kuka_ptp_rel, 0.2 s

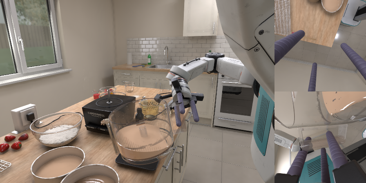R joints 98 58 83 135 -19 -43 0, 343 48 1142, -31 88 -37, 65 -8 -75, 51. L joints 148 28 -9 42 36 -127 -43, 621 556 1336, 4 -15 -99, -89 -45 4, 116. Torso joints 766. Camera 253 599 1388, 41 -87 -27, -91 -42 -2

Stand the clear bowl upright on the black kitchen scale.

R: PTP_REL {A1 -5.62, A2 6.56, A3 0.23, A4 0.83, A5 -0.55, A6 -1.72, A7 -11.08}
R: GRIP(47.0)
